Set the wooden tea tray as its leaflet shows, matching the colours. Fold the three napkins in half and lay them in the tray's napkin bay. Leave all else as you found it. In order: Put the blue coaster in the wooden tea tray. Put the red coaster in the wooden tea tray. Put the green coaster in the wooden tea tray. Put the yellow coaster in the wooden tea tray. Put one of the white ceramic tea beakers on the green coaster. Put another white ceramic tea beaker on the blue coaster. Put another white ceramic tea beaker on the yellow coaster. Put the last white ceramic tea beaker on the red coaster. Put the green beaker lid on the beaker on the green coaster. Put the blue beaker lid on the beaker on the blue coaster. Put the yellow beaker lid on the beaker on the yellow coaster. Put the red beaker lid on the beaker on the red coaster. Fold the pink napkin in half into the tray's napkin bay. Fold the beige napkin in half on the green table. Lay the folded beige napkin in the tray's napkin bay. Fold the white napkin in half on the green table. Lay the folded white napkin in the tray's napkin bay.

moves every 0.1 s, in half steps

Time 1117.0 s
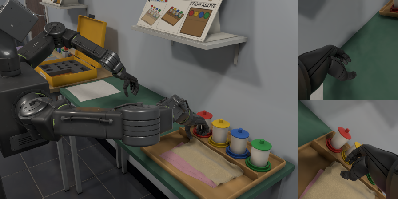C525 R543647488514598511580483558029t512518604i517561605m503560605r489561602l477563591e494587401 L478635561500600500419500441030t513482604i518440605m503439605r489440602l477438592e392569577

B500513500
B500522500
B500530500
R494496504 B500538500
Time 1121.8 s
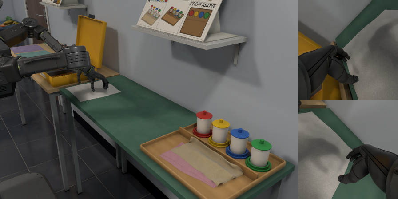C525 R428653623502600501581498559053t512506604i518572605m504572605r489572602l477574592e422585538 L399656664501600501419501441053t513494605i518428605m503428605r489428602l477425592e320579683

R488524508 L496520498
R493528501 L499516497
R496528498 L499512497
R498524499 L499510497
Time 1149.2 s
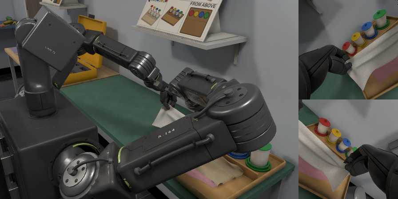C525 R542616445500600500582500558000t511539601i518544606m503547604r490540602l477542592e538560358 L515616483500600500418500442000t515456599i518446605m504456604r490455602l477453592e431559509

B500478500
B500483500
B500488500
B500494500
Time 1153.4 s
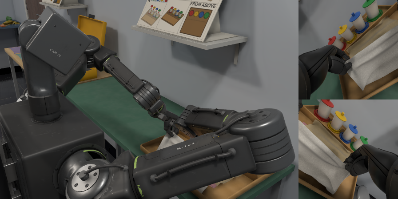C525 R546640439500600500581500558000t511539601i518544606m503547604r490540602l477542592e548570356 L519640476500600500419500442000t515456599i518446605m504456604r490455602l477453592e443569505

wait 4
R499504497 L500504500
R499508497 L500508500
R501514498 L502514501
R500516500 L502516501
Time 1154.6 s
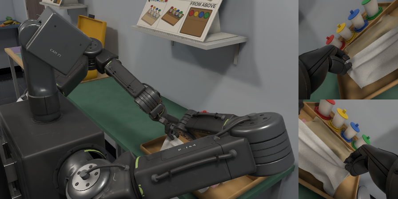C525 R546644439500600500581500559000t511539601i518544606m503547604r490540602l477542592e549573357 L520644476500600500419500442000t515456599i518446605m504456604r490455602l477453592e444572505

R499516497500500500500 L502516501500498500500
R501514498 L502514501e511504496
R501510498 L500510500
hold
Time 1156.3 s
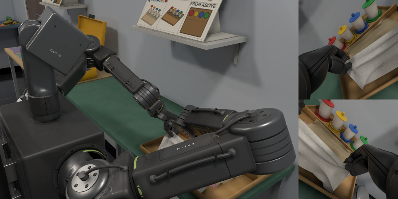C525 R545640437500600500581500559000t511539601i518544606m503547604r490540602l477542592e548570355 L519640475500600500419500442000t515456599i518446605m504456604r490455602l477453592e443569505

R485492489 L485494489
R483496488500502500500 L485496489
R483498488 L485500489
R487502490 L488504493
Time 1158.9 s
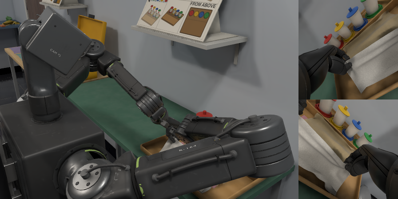C525 R546648438500600500581500559000t511539601i518544606m503547604r490540602l477542592e549574357 L521648477500600500419500442000t515456599i518446605m504456604r490455602l477453592e446573505

R513510510 L511510509
R514510508 L511510509
R512510507 L511510509
R510508507 L509510508
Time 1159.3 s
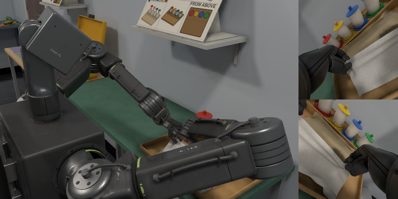C525 R549649440499600500581500559000t511539601i518544606m503547604r490540602l477542592e549575358 L523649479500600500419500442000t515456599i518446605m504456604r490455602l477453592e447574505

R510510507 L509510508
R508510506 L510510507
R508510506 L510510507
R508510506 L510510507
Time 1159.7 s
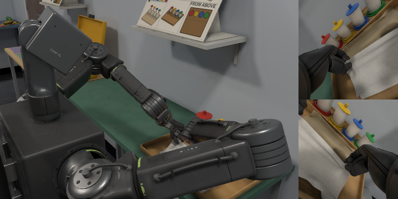C525 R550651441500600500581500559000t511539601i518544606m503547604r490540602l477542592e550577359 L525651480500600500419500442000t515456599i518446605m504456604r490455602l477453592e448576505

R508510506 L508510506
R508510506 L508510506
hold
hold
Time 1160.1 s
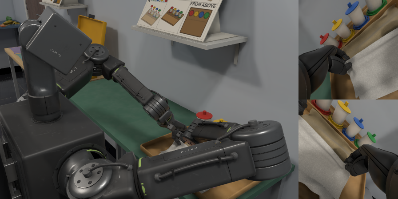C525 R552653442500600500581500559000t511539601i518544606m503547604r490540602l477542592e550578360 L527653481500600500419500442000t515456599i518446605m504456604r490455602l477453592e449577505

R500500500
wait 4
Rt505518491 Lt501487493m500505498
Rt504509496i499492496m501499499r499506501l499506501 Lt499496498i500509498m500499500r500495501l499495501
Rt502490502i499509500m500510501r499518502l498515502 Lt498516504i500498500m499487502r500486501l499490501
Rt502476504i499518500m500513501r499526501l499521501 Lt497529505i500490500m499480501r500483500l500482500
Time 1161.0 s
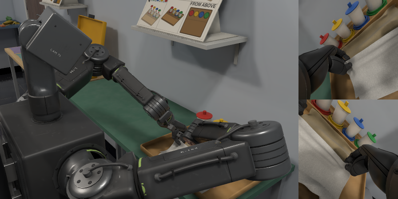C525 R552653442500600500581500559000t511539601i519545606m503549605r489543603l476545592e550578360 L527653481500600500419500442000t516456600i518446605m504456604r490452602l476451592e449577505

Rt502472504i499517500m500515501r500519499l501520499 Lt497532504i500488500
Ri499516499m500511500r501509498 Lt499521502m500488500r500491499l501490499
Rt500492500i500507500m500506500r501504499 Lt500508500r500495500l501495499
Ri500503500 Li500499500
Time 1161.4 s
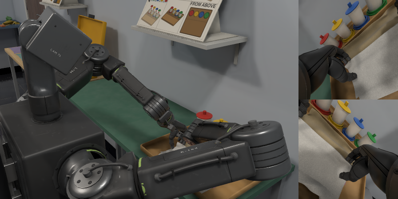C525 R552653442500600500581500559040t512513605i517565605m503565605r489564602l476567592e550578360 L527653481500600500419500442040t513487604i518434605m503435605r490435602l477434592e449577505

hold
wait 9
R498492499 L498492499
R498484499e496490505 L500484500
R500478500e495484502 L500476500500498500500e498484495
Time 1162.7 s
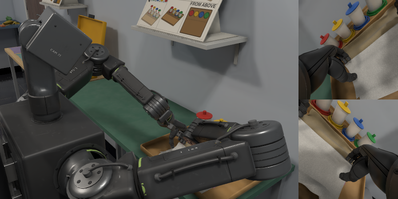C525 R552652442500600500581500559040t513513604i518565605m503566605r490566603l476567592e550577360 L527652481500600500419500442040t513487604i518434605m503434605r490434602l477433592e449577505

R499474502 L500474500e498482495
R500472500 L500472500
R500470500500502500500 L500470500
R500466500 L500468500
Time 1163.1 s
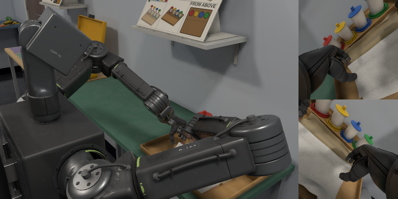C525 R552648442500600500581500559040t513513604i518565605m503566605r490566603l476567592e549575360 L527648481500600500419500441040t513487604i518434605m503434605r490434602l477433592e448574504

R498462499 L500462500
R498456499 L498456499
R498450499 L498450499
R498448499 L498448499
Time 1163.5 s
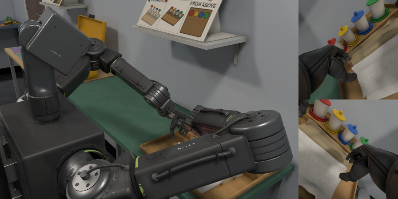C525 R552642442500600500581500558040t513513604i518565605m503566605r490566603l476567592e548572358 L527642481500600500419500441040t513487604i518434605m503434605r490434602l477433592e446571504

R498448499 L498446499e490472493
R498452499 L498452499
R498462499 L498462499
R498474499 L498476499
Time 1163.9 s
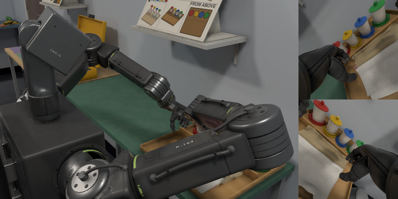C525 R552634442500600500581500558040t513513604i518565605m503566605r490566603l476567592e547568356 L527634481500600500419500441040t513487604i518434605m503434605r490434602l477433591e444567503

hold
hold
hold
hold
R502498490500496500500t500495500i500505500m500505500r500505500l501506500 L491496505500504500500t500506500i500495500m500495500r500494500l500494500
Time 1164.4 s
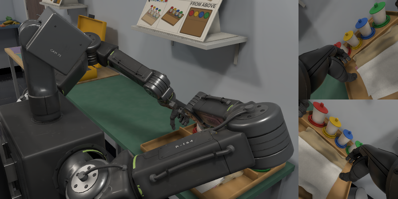C525 R552632442500600500581500558040t513513604i518565605m503566605r490566603l476567592e547568356 L527632481500600500419500441040t513487604i518434605m503434605r490434602l477433591e444566503

R507496479500494500500t500489500i500511500m500511500r500511500l501508500e499498478 L482494512500506500500t500511500i500489500m500489500r500489500l500491500
R516492463500488500500t500484500i500516500m500515500r500515500l500514497 L467492525500512500500t500516500i500484500m500484500r500485500l500488498
R522488451501484498500t500483499i500517499m500517499r500516499l500513495 L456490535500516500500t500518500i500483500m500482500r500484500l500488496
R530486437501480498500t500486498m500514499r500514499l500509496 L446486548500520500500t500514499i500487499m500486500r500486500l500491496
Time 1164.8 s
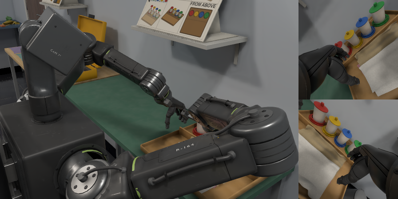C525 R554632439500600500579500562065t512501605i518579606m503578606r490579603l477579590e547568350 L524632484500600500417500444065t513499605i518421605m503421606r489422603l477422591e438567506

R533486429500476500500i500507499m500509500l500507497 L440486552500524500500l500493496e408512530
R536484424498476499500t500496499i500504499l500504498 L434484556500524500500l500495497e401516526
R536484422498474499500 L434484556500526500500e401520522
R537484420500474500500 L431484557500526500500e401526518
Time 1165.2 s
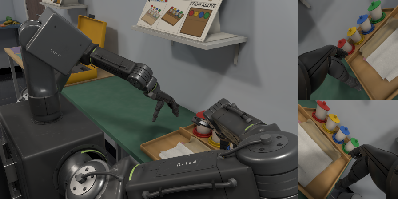C525 R560629426500600500569500572081t512490603i518588605m503590605r489590602l477587586e546571335 L514629493500600500410500457081t513510603i518411604m503410606r489410603l477414587e422570510

R537484420500474500500 L433484558500526500500e405528513
R537486420500474500500 L433484558500526500500
R537484420500474500500 L433484558500526500500
R537484420498474499500 L432486560500526500500
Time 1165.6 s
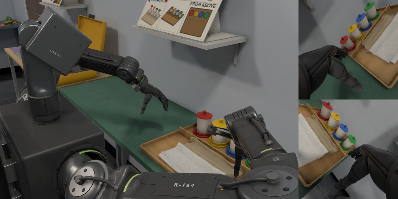C525 R566627414500600500558500582081t512490603i518588605m503590605r489590602l477588586e542577320 L503627503500600500404500471081t513510603i518411604m503410606r489410603l477414587e407575512

R536484422498476499500 L433484558500526500500
R535484426500476500500 L437484555500524500500
R532486433500478500500 L441486550502522501500
R526490446500482500500 L452490540502518501500
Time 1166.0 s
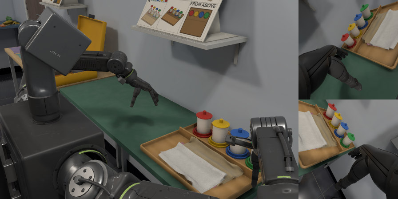C525 R572625402500600500546500589081t512490603i518588605m503590605r489590602l477588586e538583310 L493625512501600500401501484081t513510603i518411604m503410606r489410603l477414587e394582512

R518492458500486500500 L463492530501514503500
L478494516499508502500
R504496486 L488496508
hold
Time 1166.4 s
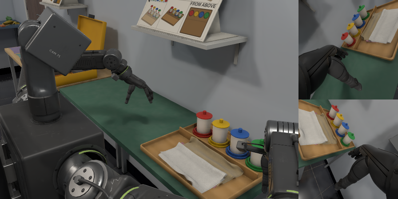C525 R575624397500600501541500591081t512490603i518588605m503590605r489590602l477588586e536585307 L488624516500600500401500490081t513510603i518411604m503410606r489410603l477414587e391584511

R499498497
hold
hold
hold
hold
hold
hold
L498500499
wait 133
R496502509501502498500t500511502i500494501m500495500r500494500l500496502e502488505 L508502492501498498500t500495501i500505501m500506500r500505500l500505503
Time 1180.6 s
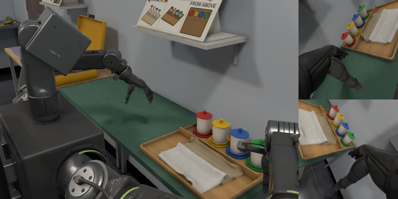C525 R575624397500600500541500591081t512490603i518588605m503590605r489590602l477588586e536585307 L488624516500600500401500490081t513510603i518411604m503410606r489410603l477414587e391584511

R492506518501506498500t500516502i500489501m500489500r500488500l500492504 L515506485501494498500t500490501i500511501m500511500r500511500l500510505
R484512537501510498500t500516501i500489500m500489500r500487500l500492504 L531512474502490496500t500487501i500512501m500511500r500511500l500511505
R478516549503514499500t500512500m500489500r500488500l500494503 L542516464502486496500t500487500i500511500m500511500r500510499l500511503e541472505
R474520565503518497500t500510500i500493499m500488500r500487500l500493503 L555520454502482496500t500488500i500511500m500511500r500511500l500511501
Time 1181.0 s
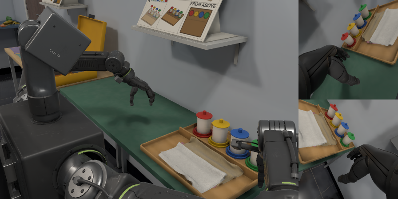C525 R573625402501600501545499589057t512507605i518575605m503578605r490576602l477580590e537583310 L492625513501600500401501485061t513497605i518424606m503422606r489422602l477426592e394582512

R471524572504522495500i500489500m500488500r500488500l500490502 L562522449502480495500t500488500i500511500m500512500r500511500l500506500
R468526578504522495500t500503500i500496500m500495500r500496500l500492501 L566526444502478495500t500494500i500509500m500511500r500511500
R467526580506522496500t501510499i500497500m500501500r500499500l500494500 L567526442502478495500t500496500m500505500r500505500l500502500
R466526581506522496500t500500499i500498500m500497500r500498500l500501500e529468578 L569526443501478492500t500497500m500503500r500504500
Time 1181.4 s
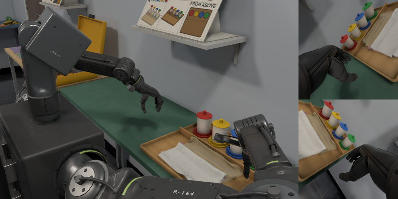C525 R569629414503600502555497583042t513514605i518569605m503569606r490567602l477569592e542579319 L503629505503600502404503474039t513487605i518436606m503435606r490435602l477432592e405577513

R466526581506522496500t500502500m500497500l500496500 L569526443501478492500t500497499i500503499m500501499
R466526581506524496500t501512498i500490499m500493499r500497500 L569526443501476492500t501487498i499508499m500505499
R466526581506524496500t500500501i500497500m500497500l500497500 L569526443503476493500t500498500i500502500m500501500e603484489
R467526580506524496500t500508498i500495499m500496499l500499500 L569526443502476495500t500502500i500498500e608490484
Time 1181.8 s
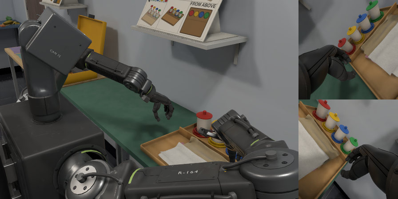C525 R564634427505600504566494575028t513522604i517561605m503563605r490564602l477566592e546574333 L514634496506600504408507461027t513479604i517441605m503438605r490436602l477434592e421574512

R468526578506522496500t499493500i500502500m500500501 L567526442502478495500t499505501e605494479
R472526569505520498500t500495500m501500500 L559526450501480494500e595502478
R477528558505518498500m500501500 L550526456501482494500
R483530543503514497500t500497501 L538528469502486495500
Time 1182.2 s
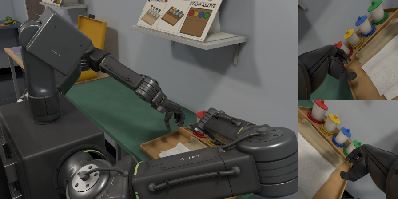C525 R560638438507600505574491567034t513516604i518563605m504563605r490564602l477566592e549574348 L525638488508600505413509451034t513484604i518437605m503437605r490436602l477434592e437573509

R487532534504512495500 L530532476502488495500
R491534525504510495500 L522534484502490495500
R494536519503510497500 L518538488502490495500
R495538515503510497500 L515540491502490496500
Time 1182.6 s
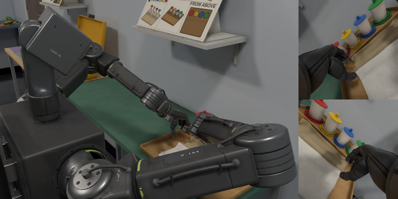C525 R559643443509599507577488562035t513515605i518563605m503563605r490564602l477566592e550577355 L529643485510599507416512446035t513484605i518437605m503437605r490436602l477434592e444576507

R494538513503508497500 L512540492503490497500
R496532509502506496500 L510536493
R497526507501504498500e502512521 L506528496e520514494
R497520503e500508515 L502522496501498498500e515512496
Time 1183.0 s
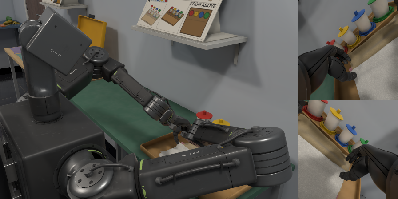C525 R558650445511599507580487558035t513515605i518563605m503563605r490564602l477566592e551581359 L531650484510599508420513442035t513484605i518437605m503437605r490436602l477434592e449580506

R497518501e500508511 L499518497e510508498
R498516499 L499518497
R498516499 L499518497
R498516499 L498518499
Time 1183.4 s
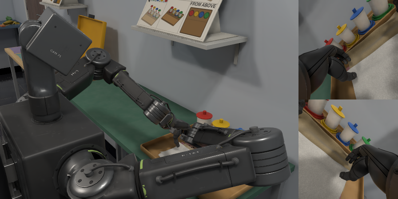C525 R558652446511599507580487558035t513515605i518563605m503563605r490564602l477566592e551582360 L532653484511599509420514442035t513484605i518437605m503437605r490436602l477434592e450581505

R498518499 L498518499
R498518499 L498516499
R498516499 L498516499
R498510499
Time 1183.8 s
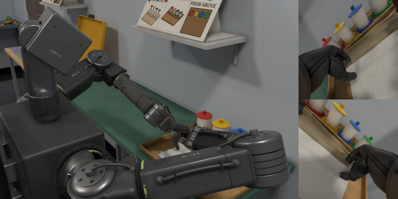C525 R558656446511599507580487558035t513515605i518563605m503563605r490564602l477566592e551584361 L532656484511599509420514442035t513484605i518437605m503437605r490436602l477434592e451583505

L498506499
hold
hold
hold
R498500499t500506500i500496500m500495500r500495500l500496500 Lt500494500i500504500m500505500r500505500l500503500
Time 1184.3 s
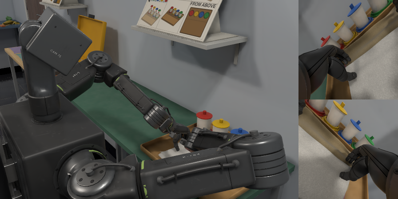C525 R558656446511599507580487558035t513515605i518563605m503563605r490564602l477566592e551584361 L532657484511599509420514442034t513484605i518437605m503437605r490437602l477434592e451584506

hold
Ri500496500r500495500 L496500498m500505500r500505500l500503500
R496500498t500505500i500496500m500495500r500495500l500496500 Lt500495500i500504500m500505500r500506500l500504500
Rt500505500i500496500m500495500r500495500l500496500 Lt500496500i500504500m500505500r500505500
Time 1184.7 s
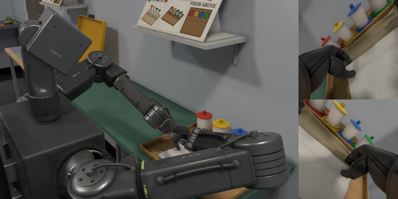C525 R558656446511599507580487558024t513521605i517558605m503558605r490558602l477561592e551584361 L531657484511599509420514442023t513478605i518441605m503443605r490443602l477438592e451584506

R496500498t500505500i500496500r500495500l500495500 L497500497t500496500m500505500r500506500l500504500
R496500498t500504500i500496500m500495500r500495500l500495500 Lt500496500i500504500m500506500r500506500l500505500
R496500498502500501500t500505500i500496500m500495500r500495500l500494500 L497500497t500496500i500504500m500506500r500506500l500505500
R496500498t500505500i500496500m500495500r500495500l500494500 Lt500496500m500506500r500506500l500506500
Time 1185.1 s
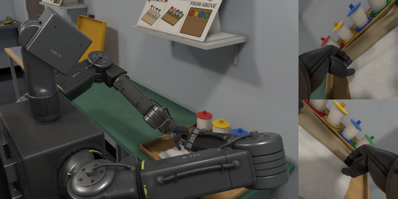C525 R558657446511599508580487558013t513527605i517553605m503552605r490552602l476555592e551584361 L531657484511599509420514442012t513473605i518446605m503450606r490450602l477444592e451584506

R497500497t500505500i500496500m500495500r500495500l501494500 L496500498t500496500i500504500m500506500r500506500l500506500
Rt500505500i500496500m500495500r500495500l501494500 L496500498t500495500i500504501m500506500r500506500l500506500
R496500498t500505500i500496500m500495500r500495500l500494500 L496500498498500499500t500495500i500504500m500506499r500506500l500506500
R496502498501500498500t500506500i500495500m500495500r500495500l500494500 L497500497t500495500i500505500m500506500r500506500l500506500
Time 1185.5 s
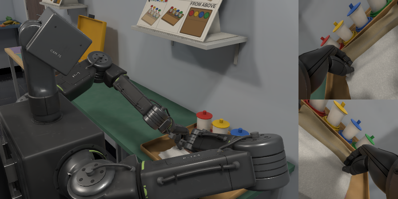C525 R557657445511599508580486558002t513533605i517548605m503546606r490545602l477547592e551585361 L531657483511599508420514442001t513468605i518451606m503457605r489458603l477452592e451584506

Rt499506500i500495500m500494500r500495500l500494499 L497500497t500495500i500506500m500506500l500506500
Rt499507499i500495500m500494499r500495500l500494499 Lt500494500i500505500r500503499l500506499
Rt500507499i500494500m500493499r500495500 Lt500492499i500507499l501506499
Rt500505499i500493499r500497500 Li500508498
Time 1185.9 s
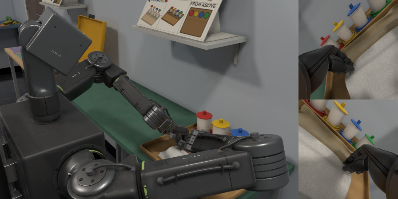C525 R557657445512599508580486558000t513534606i518546606m503543607r489540602l476540591e551585361 L531657483511599508420514442000t514466606i518454606m503459607r489462602l476458592e450584506

Rt500504499i500492498 Lt499495499i500506498
Rt501516495i499493497m501495497 Lt500485496i499509497m501505497
Rt502525491i498489496m502493496 Lt501476491i498512495m501507495
Rt503532487i498486494m502492495 Lt502469487i497515494m501509495
